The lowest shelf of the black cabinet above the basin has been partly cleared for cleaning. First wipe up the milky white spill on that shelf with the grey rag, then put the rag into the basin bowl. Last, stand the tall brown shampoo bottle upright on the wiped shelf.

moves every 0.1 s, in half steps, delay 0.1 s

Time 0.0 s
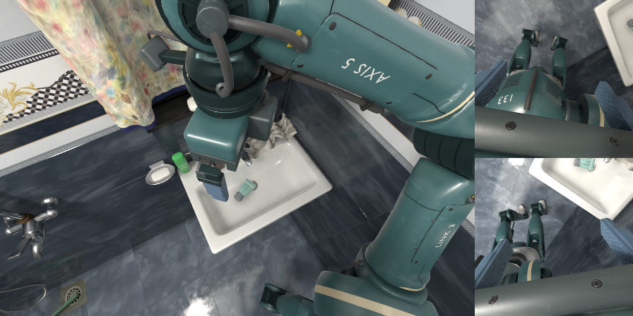C562 R497570286500600501531499595110e562551283 L482570211500600499530501595110e495542141

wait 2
R497504501497502501500
R492508504495504502500
R489516507492506506500
R484522509489508509500
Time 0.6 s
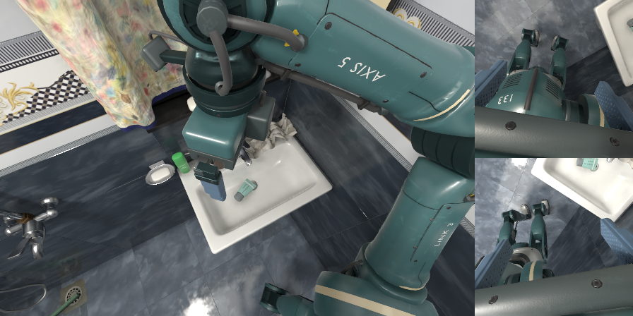C562 R495571287498600497533503594110e562552284 L482570211500600499530501595110e495542141

R480526510486510510500e502524530
R476530509481512512500
R471534509476516513500
R469538510472520514500e505540542
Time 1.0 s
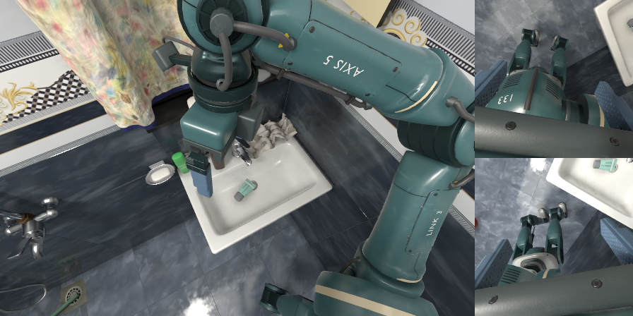C562 R490578289488598484541519589110e563557291 L482570211500600499530501595110e495542141

R465542509468522514500e507550547
R463544509463524515500e509554548
R462546506459528514500e511562548
R458546505455532514500e512570546
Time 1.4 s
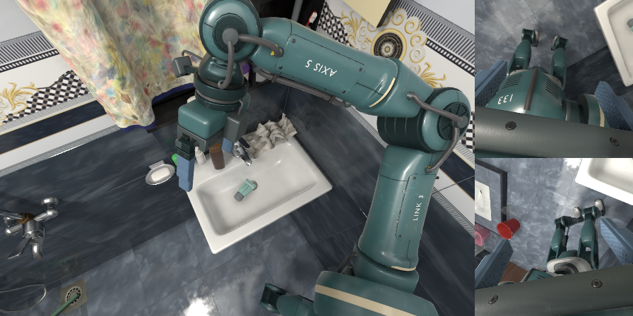C562 R482588291473589462552546571110e565569301 L482570211500600499530501595110e495541141

R458544505449536512500e512576544
R458540505446538511500e515582541
R460538505440538507500e517588537
R461536508435540505500e516596533
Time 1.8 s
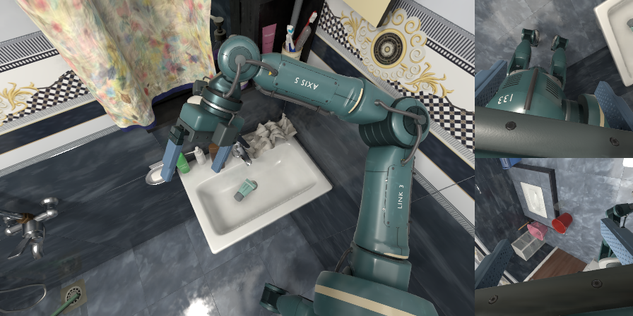C562 R473597292453565441562572530110e568587310 L482570211500600499530501595110e495542141

R462534512431542504500e521602526
R464532517426542500500e521604518
R467530522420540498500
R471530528417540495500
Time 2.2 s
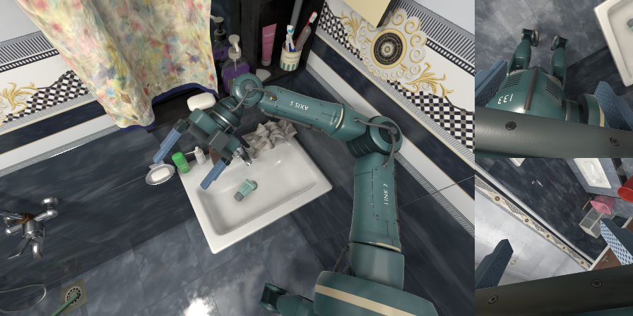C562 R465604295432528432562572468110e572609314 L482570211500600499530501595110e495542141

R478530535415540494500e527616490
R484534541412538493500e528614480
R491538550410536492500e527610469
R496544554405534493500e526608460
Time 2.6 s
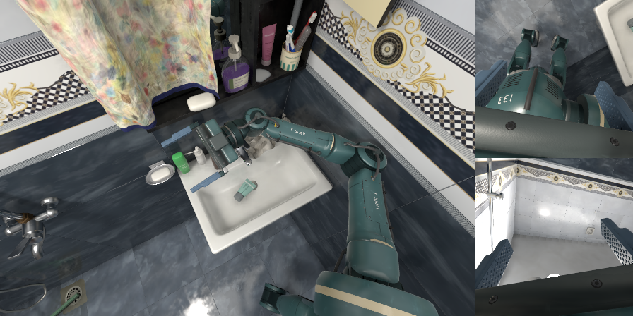C562 R461611304415491448547528417110e578634310 L482570211500600499530501595110e495542141

R504552556403532492500e528602450
R510562558403530494500e528598442
R516568558406528497500e526590437
R523576557406526497500e524584430
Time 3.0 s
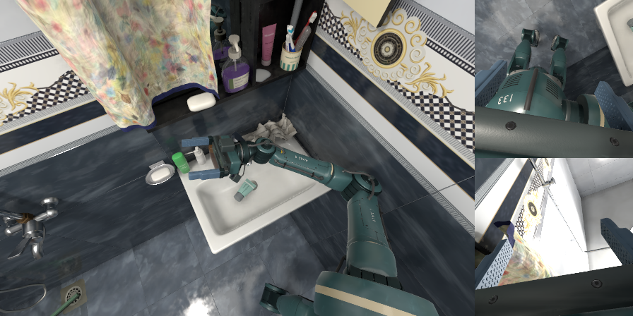C562 R463624316406469485527461412110e584655298 L482570211500600499530501595110e495542141

R530580553407526500500e522576423
R537584547410526503500e522566419
R541588540414524504500e520558418
R546588533418524506500
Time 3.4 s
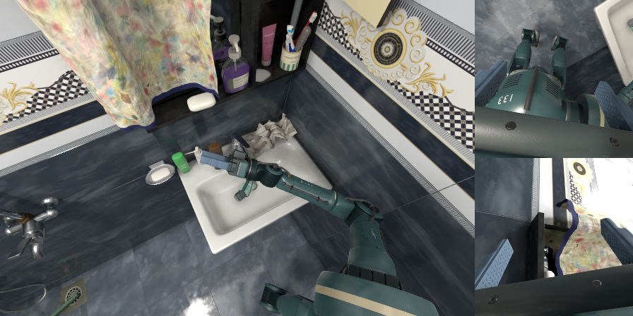C562 R470642326408471524515413454110e589670281 L482570211500600499530501595110e495541141

R552588528423524509500
R552586520428524511500
R552584514431524510500
R552580507437522510500
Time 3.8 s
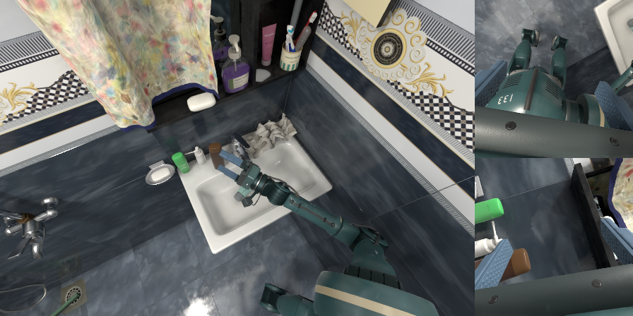C562 R481661331416486553519402505110e591678263 L482570211500600499530501595110e495542141

R551574500443522512500e510516434
R546568497450520510500e508510441
R542562493454520510500e504508444
R537554490459518509500e501506448
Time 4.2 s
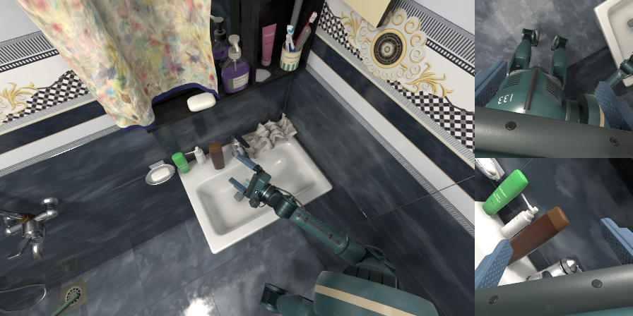C562 R492676331426504567530413539110e593681249 L482570211500600499530501595110e495542141

R534546488466516507500
R529538491473512505500
R522530491479510505500
R515522493484508503500
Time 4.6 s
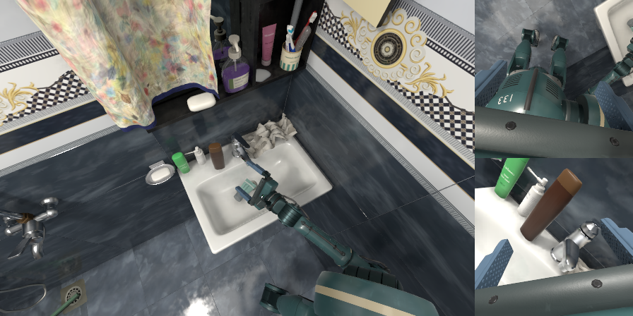C562 R498684328432516572539425553110e593681240 L482570211500600499530501595110e495541141

R510514495491506501500
R504506499496502501500
R500502500
hold
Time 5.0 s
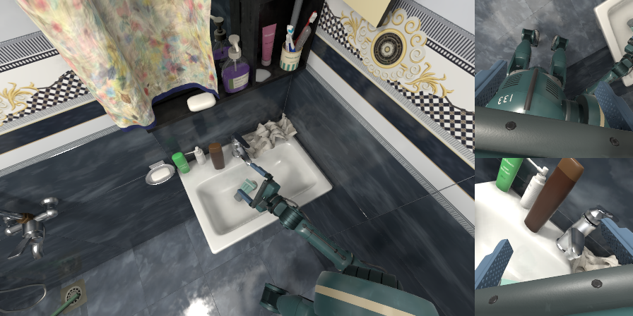C562 R499686328434518573541428556110e593681239 L482570211500600499530501595110e495541141

hold
R504500501499502502500
R520500509492508504500
R540500518484514505500
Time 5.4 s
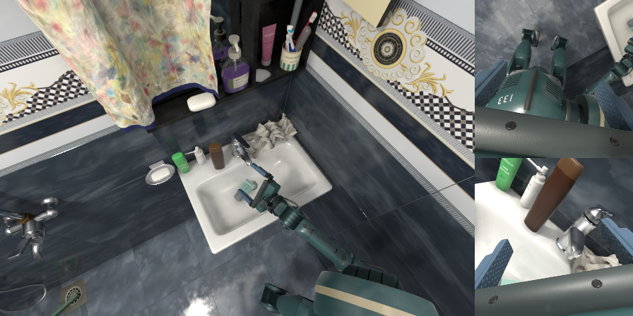C562 R501686329435519574543430556110e593682238 L482570211500600499530501595110e495542141

R554502523477518505500
R561504525472522507500
R562504528472524507500
R562502528474524508500
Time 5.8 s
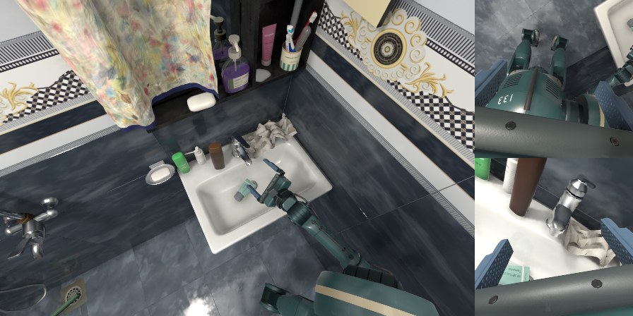C562 R514687334446531578556444561110e595680237 L482570211500600499530501595110e495542141

R558504528474522508500
R555506532472522507500
R547506535472524507500
R539508541472524507500
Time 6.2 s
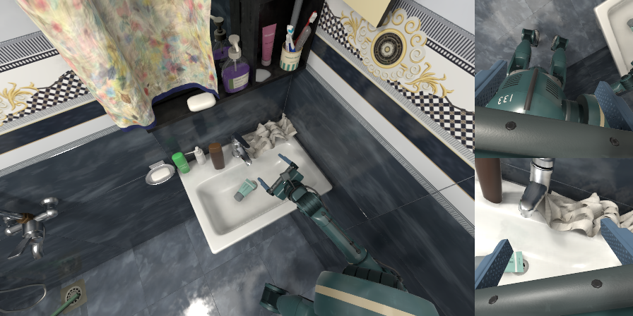C562 R525688341457544578569460561110e596679241 L482570211500600499530501595110e495541141

R531510546475522506500
R525512551475522506500
R517514556472524507500
R508516562472524507500
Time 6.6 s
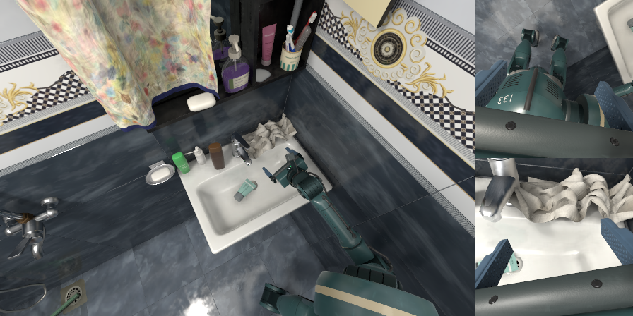C562 R531691352467558574581476554110e591681252 L482570211500600499530501595110e495541141

R498518567474524508500
R490520573475522506500
R482520578473522505500
R476520581472522507500
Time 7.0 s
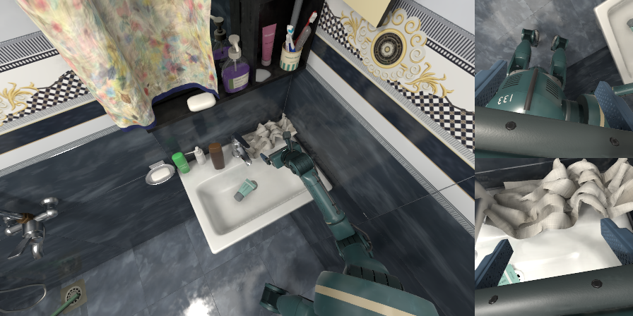C562 R529696368475571566590491543110e579681270 L482570211500600499530500595110e495541141

R476518570478520507500
R479514554484516505500
R489508532
R497502509498502499500
